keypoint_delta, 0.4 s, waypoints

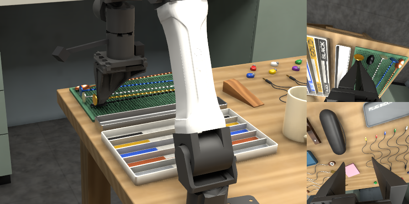R 571 382 1150, 3 100 1, -94 4 -34, 75. L -96 451 983, 1 100 -1, -42 1 91, 3. Camera 500, 1 42 91, 100 -3 0

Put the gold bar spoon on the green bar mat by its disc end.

L498507505503500496499500504
